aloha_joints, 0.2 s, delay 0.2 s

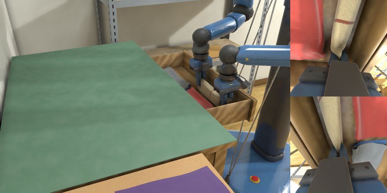R joints -21 -20 107 2 -92 -69, 270 -136 722, -9 0 -100, 100 -1 -9, 13. L joints -35 -15 102 3 -91 -56, 272 70 714, -9 0 -100, -100 2 9, 12. Torso joints 687. Base. Camera 917 842 1312, -30 -81 -50, -93 36 -2
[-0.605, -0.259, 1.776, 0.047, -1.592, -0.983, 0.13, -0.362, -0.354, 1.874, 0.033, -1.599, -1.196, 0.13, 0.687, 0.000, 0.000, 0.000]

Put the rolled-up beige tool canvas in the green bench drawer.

[-0.602, -0.249, 1.739, 0.037, -1.555, -0.983, 0.07, -0.362, -0.348, 1.842, 0.028, -1.558, -1.197, 0.07, 0.687, 0.000, 0.000, 0.000]
